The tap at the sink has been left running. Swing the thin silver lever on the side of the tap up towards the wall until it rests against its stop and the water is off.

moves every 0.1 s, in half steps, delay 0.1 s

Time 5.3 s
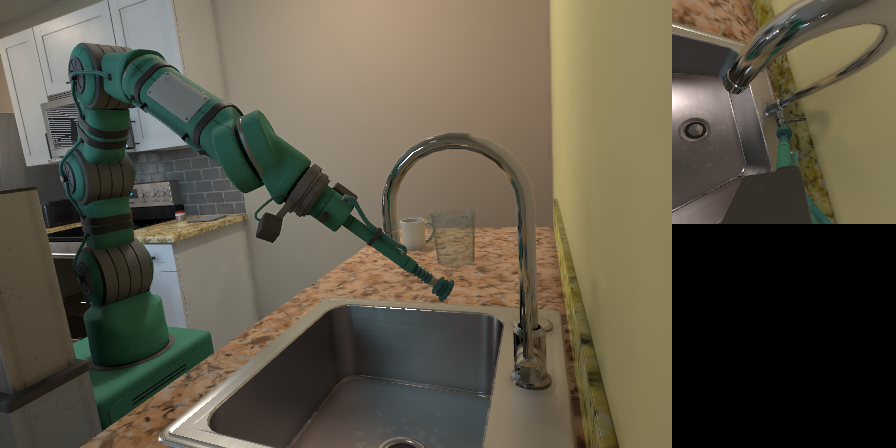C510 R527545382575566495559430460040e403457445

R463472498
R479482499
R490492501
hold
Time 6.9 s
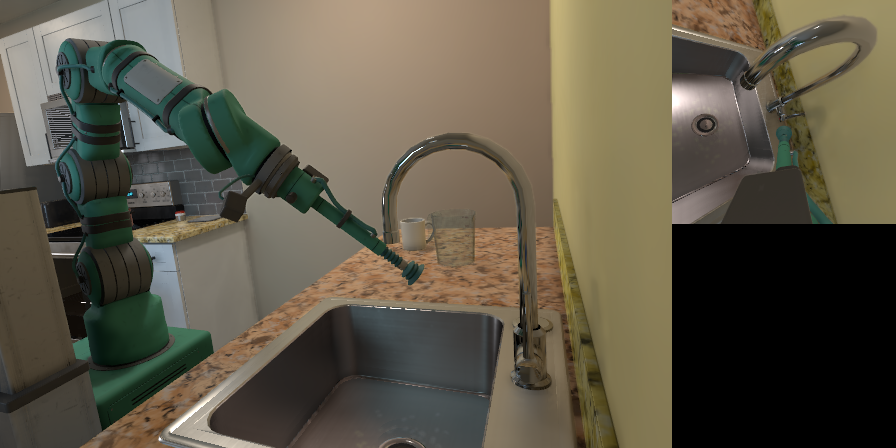C510 R522541382574567495560431460040e399454447

hold
hold
hold
hold
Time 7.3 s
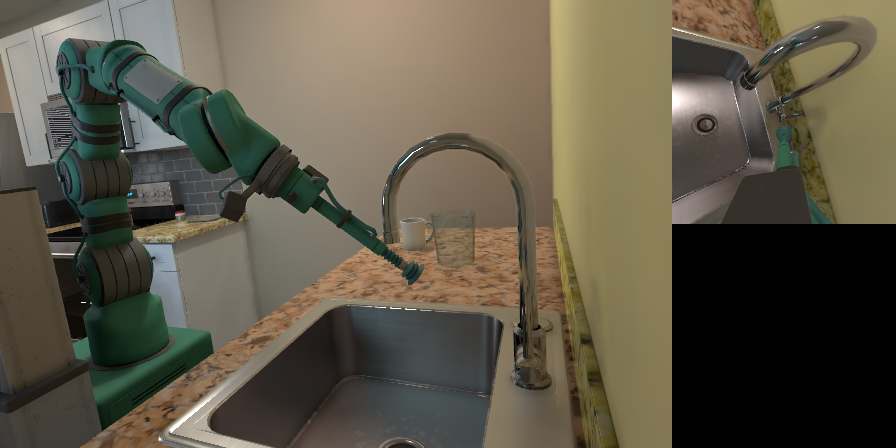C510 R522541382574567495560431460040e399454447

hold
hold
hold
hold
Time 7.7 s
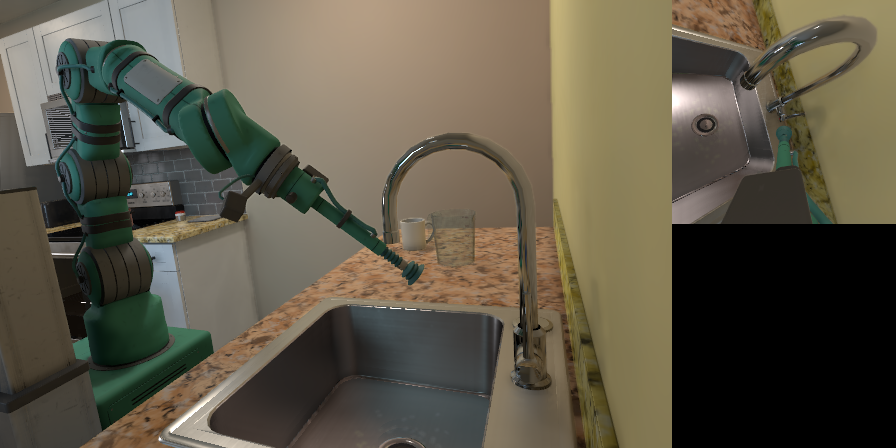C510 R522541382574567495560431460040e399454447

done
